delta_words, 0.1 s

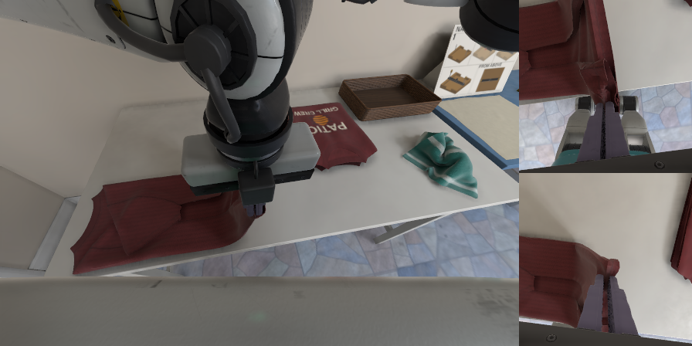R -47 272 346, -1 100 5, 99 0 17, 8. L -10 284 126, -1 100 5, 99 0 17, 2. Base. Head 0 55. Camera 1312, 0 82 57, 100 0 0

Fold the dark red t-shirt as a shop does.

R left 25 up 14 near 4 tipaway 0 close 3 L left 25 up 13 near 5 tipaway 0 close 1 B500500500
